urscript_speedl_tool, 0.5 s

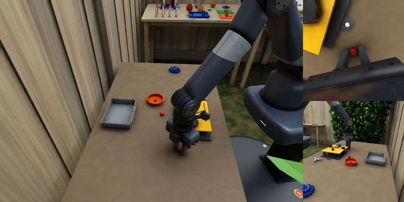R 95 605 450, 0 100 0, 64 0 -77, 28. Base. Camera 617, -1 64 77, 100 2 0

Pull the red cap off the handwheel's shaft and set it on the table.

speedl(in_tool([0.003, 0.000, -0.048, 0.00, 0.00, -0.02]), a=5)
rq_move(128)
set_base([0.000, 0.000, 0.000])
